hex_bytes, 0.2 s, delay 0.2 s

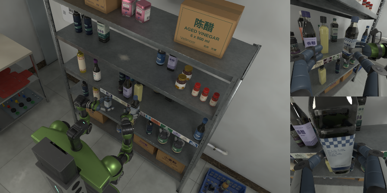R 25 1391 1106, 48 25 84, 87 0 -50, 51, tips 0 -34 144, 12 34 146, -12 34 147. L -154 1346 1124, 95 3 30, 30 -1 -95, 80, tips 0 49 146, 12 -48 146, -12 -48 147. Base. Camera 2442, 6 74 67, 100 -8 0

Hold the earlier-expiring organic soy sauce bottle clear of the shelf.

7E97777C29B680178BB628008008008008008008008017F380A8428157E380C7F85C8800800800800800800800800800800800800
